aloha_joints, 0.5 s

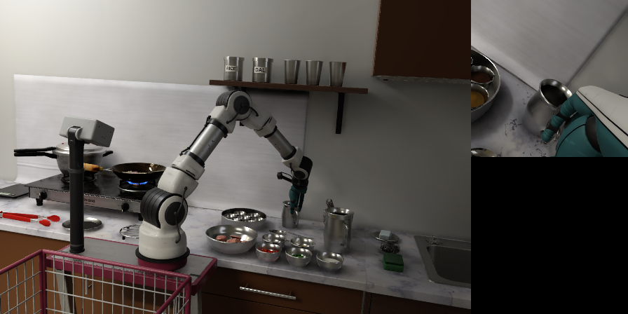R joints 32 34 -14 100 66 40 -95, 804 -447 113, 1 7 -100, 100 6 1, 4, tips 15 31 125, 21 67 125, 5 34 91, -12 68 122. Camera -991 -666 641, 95 25 -17, 27 -96 5
[0.558, 0.597, -0.248, 1.752, 1.160, 0.701, -1.665, 0.05, 0.015, 0.031, 0.125, 0.021, 0.067, 0.125, 0.005, 0.034, 0.091, -0.012, 0.068, 0.122]

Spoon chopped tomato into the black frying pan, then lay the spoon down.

[0.633, 0.695, -0.175, 1.803, 1.312, 0.622, -1.884, 0.04, 0.015, 0.031, 0.125, 0.021, 0.067, 0.125, 0.005, 0.033, 0.091, -0.013, 0.068, 0.122]
